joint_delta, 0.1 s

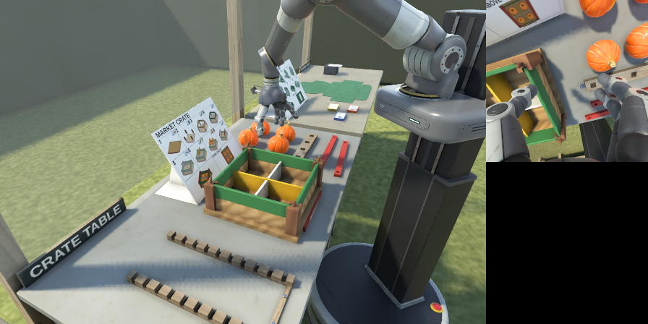R joints 4 56 -56 112 45 58 44, 388 -370 188, -4 0 -100, -89 -45 3, 109, tips 0 -69 176, 30 64 178, 0 64 178, -30 124 157. Torso joints 919. Base. Camera 832 663 677, -25 -83 -51, -95 30 -2

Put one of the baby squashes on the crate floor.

R569527496474500512500495t500501500i500498500m500498500r500501500 B500500500
